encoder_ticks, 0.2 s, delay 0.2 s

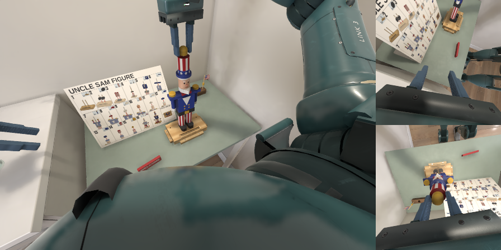R joints 117 42 -95 85 -71 105 -141, 483 -230 413, -1 -1 -100, -10 99 -1, 35. L joints 115 67 -117 102 -53 63 -57, 461 250 283, 10 -56 -82, -99 -16 -1, 51. Torso joints 393. Base. Head -29 52. Camera 95 -36 575, 55 -30 -78, -48 -88 0
3378,2523,971,3019,1242,3246,448,35,3358,2814,721,3209,1441,2767,1405,51,393,0,0,2048,1722,2636

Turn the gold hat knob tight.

3371,2523,981,3018,1236,3251,375,35,3357,2814,721,3208,1441,2767,1405,51,393,0,0,2048,1722,2635
